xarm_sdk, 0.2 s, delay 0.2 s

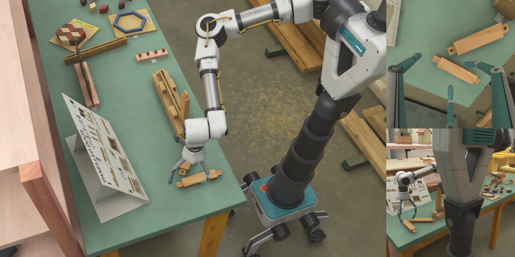R 528 -13 62, -4 0 -100, -100 2 4, 110, tips 0 -92 200, 40 24 200, -41 23 200. Base. Camera 877 653 1374, -26 -53 -80, -93 37 6
arm.set_servo_cartesian([528.5, -13.2, 62.1, 177.8, -0.1, -91.4])
arm.set_gripper_position(537)
arm.move_thumb(0.0, -91.7, 199.8)
arm.move_index(40.1, 23.5, 199.5)
arm.move_middle(-40.6, 23.1, 199.8)
base.move(0.0, 0.0, 0.0)

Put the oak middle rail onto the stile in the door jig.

arm.set_servo_cartesian([527.6, -13.0, 57.6, 178.1, 0.0, -91.5])
arm.set_gripper_position(539)
arm.move_index(40.3, 23.3, 199.5)
arm.move_middle(-40.7, 22.6, 199.8)
base.move(0.1, -0.1, 0.0)
